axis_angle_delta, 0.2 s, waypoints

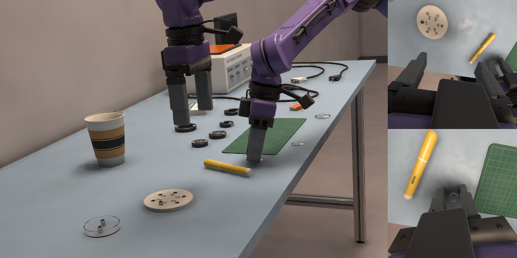R 490 164 18, 23 8 -97, 34 -94 0, 30. L 538 332 155, 0 0 -100, 0 -100 0, 94. Camera 122 1191 380, 42 -87 -26, -91 -41 -10

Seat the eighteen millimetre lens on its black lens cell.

right position: 0.1 0.0 0.1; gripper: 2.0
left position: 0.0 0.0 0.0
